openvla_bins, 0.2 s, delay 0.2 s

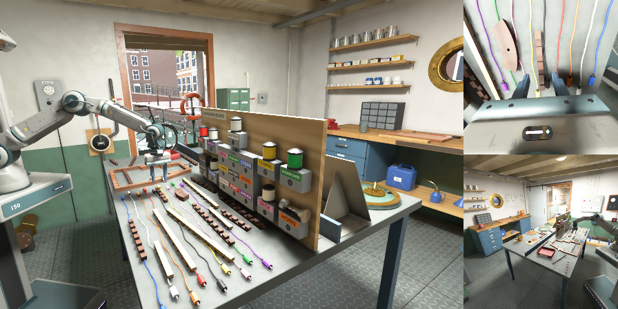R -346 114 1139, 1 97 26, -85 14 -50, 45. Base. Camera 1348, -2 -97 -25

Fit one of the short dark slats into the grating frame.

128 149 133 128 130 128 75 128 128 128
